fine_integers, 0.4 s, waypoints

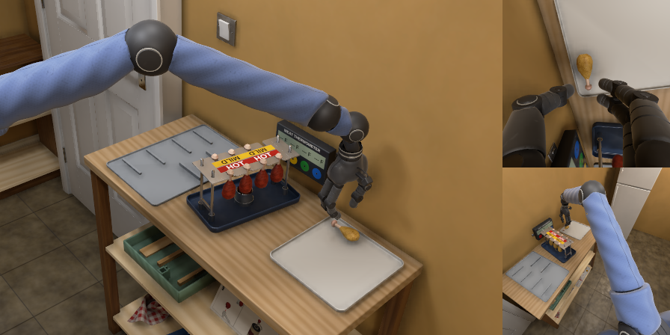R 26 -1255 101, 6 -9 -99, -35 93 -10, 41, tips 0 -32 177, 15 31 178, -15 31 178. Base. Camera -1177 -783 1103, 80 -14 -58, -12 -99 6
2636,-125454,10093,-5593,30398,-1507,4066,0,-3233,17669,1517,3084,17816,-1517,3081,17826,0,0,0

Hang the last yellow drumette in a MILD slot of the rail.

2054,-126320,8734,-9128,30009,79,4064,0,-3233,17675,1517,3076,17821,-1517,3085,17820,-4,-5,0
